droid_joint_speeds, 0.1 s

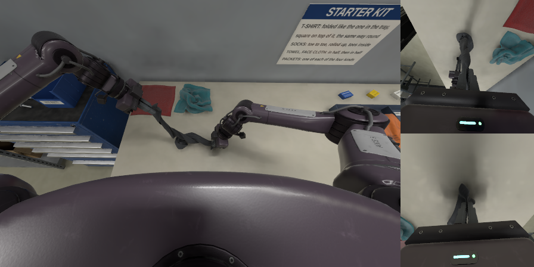R joints 63 40 -96 101 -56 -16 53, 395 -73 46, 0 27 -96, -100 0 0, 4. L joints 71 68 -67 111 -75 19 46, 444 194 278, 0 -54 -84, 100 2 -1, 4. Torso joints 844. Base. Head 0 63. Camera 119 1 715, 45 0 -89, 0 -100 0

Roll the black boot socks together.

[0.02, 0.21, 0.02, 0.10, 0.04, 0.10, -0.10, 0.95, 0.20, 0.06, -0.19, 0.00, 0.03, 0.09, 0.00, 0.94, -0.011, 0.000, 0.000, 0.00, 0.00, 0.00]
